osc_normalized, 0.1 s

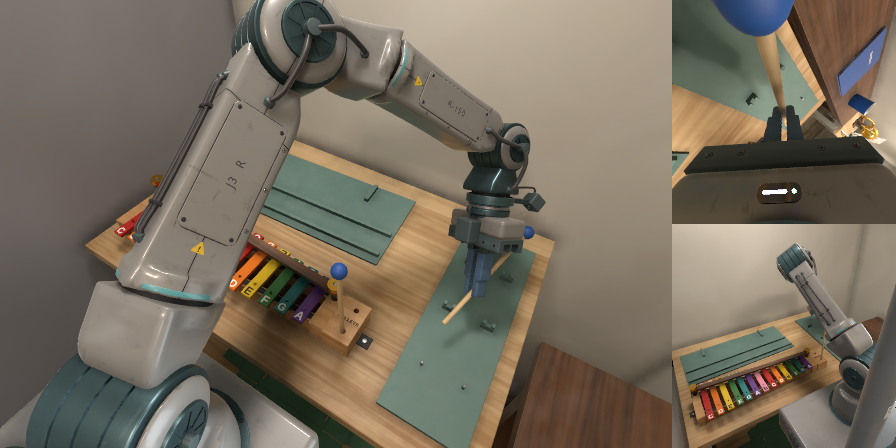R 479 -223 915, -55 -24 -80, -44 -73 52, 7. Camera 67 -213 1436, 58 36 -73, 53 -85 1

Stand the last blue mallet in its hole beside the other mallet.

[-0.034, 0.051, 0.033, -0.128, -0.093, -0.094, 1.00]
